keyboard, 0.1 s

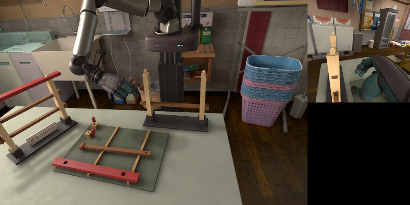R -122 392 678, 59 78 19, 62 -29 -73, 32, tips 15 24 124, 24 70 125, 6 71 125, -10 40 66, -21 39 60. Base. Camera 590, -4 55 83, 100 8 0

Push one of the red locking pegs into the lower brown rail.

> a17 f5 w3 i1 e6 l1
